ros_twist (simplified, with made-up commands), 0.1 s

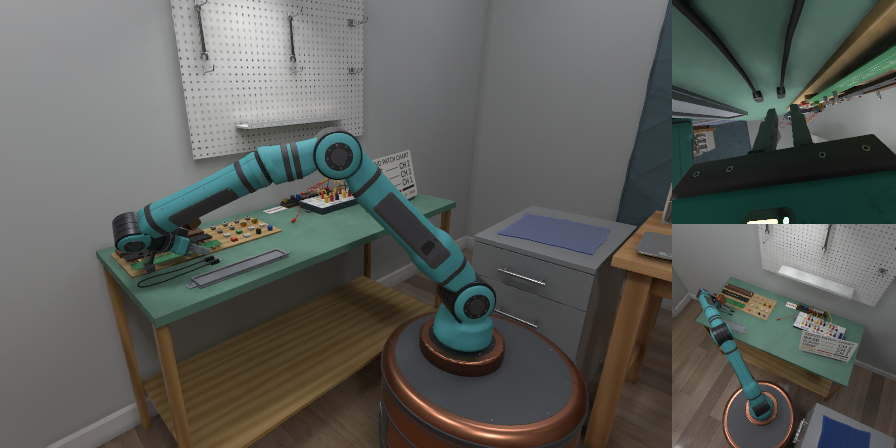R 632 554 792, 16 -83 -53, 98 18 0, 19. Base. Camera -418 1000 1252, 68 -65 -34, -70 -72 -2

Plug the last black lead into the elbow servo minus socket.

twist: {linear: {x: 0.000, y: 0.000, z: 0.000}, angular: {x: 0.00, y: 0.00, z: 0.00}}
gripper: {position: 0.019}
cmd_vel: {linear: {x: 0.000, y: 0.000}, angular: {z: 0.00}}
